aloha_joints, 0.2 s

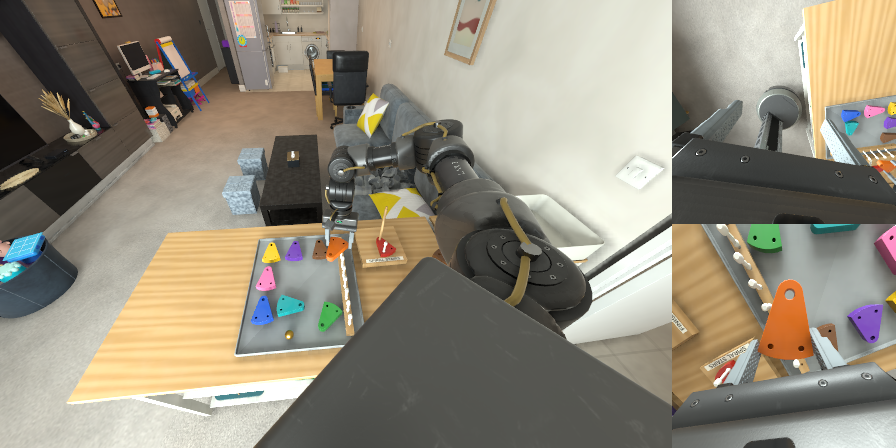R joints 85 59 -104 97 -72 5 2, 456 -421 161, -9 14 -99, 81 58 0, 67. L joints 136 40 -124 120 -72 29 -170, 451 300 429, 0 0 -100, 44 -90 0, 110. Torso joints 918. Base. Head -45 45. Camera 108 -57 756, 50 -50 -71, -71 -71 0
[2.381, 0.702, -2.157, 2.090, -1.256, 0.506, -2.964, 1.00, 1.486, 1.033, -1.818, 1.696, -1.250, 0.085, 0.034, 0.61, 0.918, 0.000, 0.000, 0.000, -0.785, 0.784]

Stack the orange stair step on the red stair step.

[2.381, 0.703, -2.157, 2.091, -1.256, 0.505, -2.964, 1.00, 1.521, 1.188, -1.761, 1.762, -1.293, 0.097, 0.279, 0.46, 0.918, 0.000, 0.000, 0.000, -0.784, 0.784]
